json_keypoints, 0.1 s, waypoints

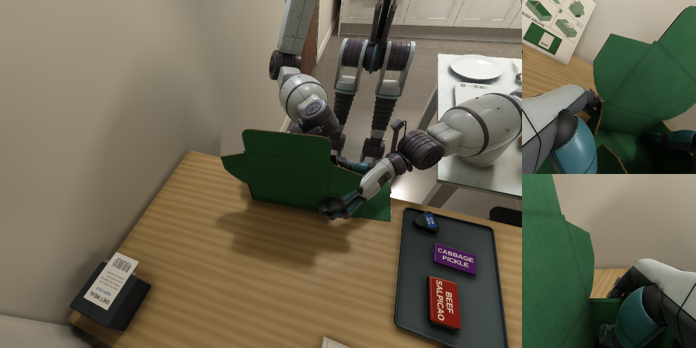R 656 -232 890, 71 -11 -69, 4 -98 20, 22, tips 22 40 152, 30 82 154, 6 82 154. L 603 -36 885, 3 -91 -40, -100 -4 0, 119, tips 21 31 141, 30 -147 142, 6 -147 143. Base. Camera 1033 13 1500, -52 -32 -79, -37 92 -13
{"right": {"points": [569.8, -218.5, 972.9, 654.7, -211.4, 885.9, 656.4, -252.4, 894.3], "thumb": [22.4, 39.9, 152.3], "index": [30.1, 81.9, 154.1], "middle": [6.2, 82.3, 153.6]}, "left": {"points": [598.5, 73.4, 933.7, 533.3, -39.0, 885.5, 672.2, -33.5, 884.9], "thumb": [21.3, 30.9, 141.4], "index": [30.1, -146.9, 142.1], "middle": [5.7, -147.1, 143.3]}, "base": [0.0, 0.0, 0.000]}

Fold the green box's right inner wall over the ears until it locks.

{"right": {"points": [575.5, -222.4, 973.5, 658.9, -221.7, 886.4, 660.3, -246.1, 891.1], "thumb": [22.4, 42.1, 152.2], "index": [30.0, 78.4, 153.3], "middle": [6.2, 82.1, 153.6]}, "left": {"points": [604.9, 77.2, 933.8, 538.3, -34.5, 885.4, 677.3, -30.6, 885.1], "thumb": [21.2, 30.7, 142.0], "index": [30.2, -147.2, 142.6], "middle": [5.7, -146.2, 144.2]}, "base": [-0.1, 0.5, 0.000]}
